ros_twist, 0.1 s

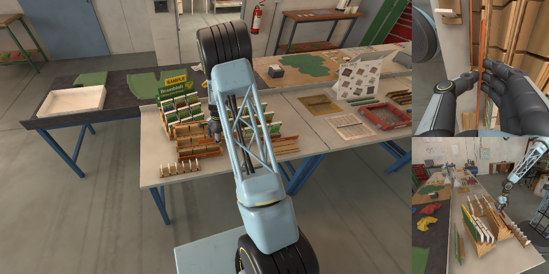R 736 -90 159, 8 -3 -100, 99 -9 9, 0, tips 0 -13 175, 30 10 178, 0 10 178, -30 10 178. Base. Camera 17 181 982, 66 -19 -73, -28 -96 0

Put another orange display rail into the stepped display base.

twist: {linear: {x: 0.066, y: 0.224, z: 0.029}, angular: {x: -0.05, y: 0.01, z: -0.01}}
gripper: {position: 0.000}
thumb: {thumb_x: 0.000, thumb_y: 0.000, thumb_z: 0.000}
index: {index_x: 0.000, index_y: 0.000, index_z: 0.000}
middle: {middle_x: 0.000, middle_y: 0.000, middle_z: 0.000}
ring: {ring_x: 0.000, ring_y: 0.000, ring_z: 0.000}
cmd_vel: {linear: {x: 0.000, y: 0.000}, angular: {z: 0.00}}
